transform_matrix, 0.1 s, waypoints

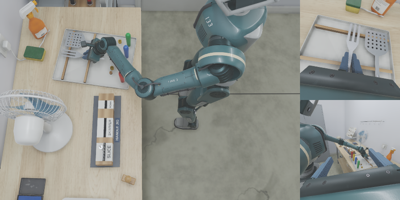R 275 -286 1283, 27 96 -7, 93 -25 27, 110. L 672 113 933, 65 2 -76, 1 -100 -1, 11. Base. Camera 267 732 2235, 3 -32 -95, -99 -17 3
right matrix: -0.237 0.932 0.275 0.275 0.138 -0.248 0.959 -0.286 0.962 0.265 -0.070 1.283; gripper: 0.110
left matrix: 0.758 0.014 0.652 0.672 0.003 -1.000 0.019 0.113 0.653 -0.013 -0.758 0.933; gripper: 0.011
base: 0.000 0.000 0.000

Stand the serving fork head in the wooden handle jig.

right matrix: -0.237 0.932 0.275 0.275 0.138 -0.248 0.959 -0.286 0.962 0.266 -0.070 1.283
left matrix: 0.752 -0.081 0.655 0.667 -0.117 -0.993 0.010 0.117 0.649 -0.084 -0.756 0.948; gripper: 0.000
